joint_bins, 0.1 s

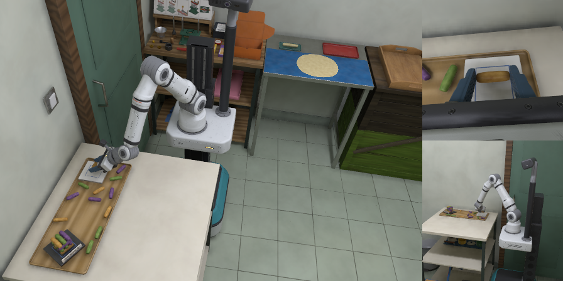R joints 27 33 120 -93 47 -35, 461 -382 889, -1 -81 -59, -100 1 1, 51. Torso joints 450. Base. Camera 1472 269 2180, -70 -8 -71, -16 99 5

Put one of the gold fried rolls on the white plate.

129 129 127 127 128 129 118 128 128 128 128
